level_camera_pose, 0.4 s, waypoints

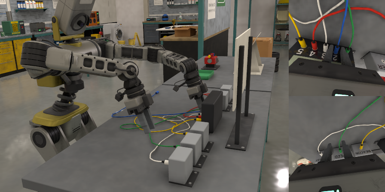R -1 395 939, 31 94 -15, 42 0 91, 31. L 244 443 1227, 31 94 -14, 42 0 91, 24. Base. Camera 491, -1 29 96, 100 4 0
R500599485531594485542500591031 L561611557531594486542500591024 B500500500

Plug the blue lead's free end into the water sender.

L557604560532594486539500592024
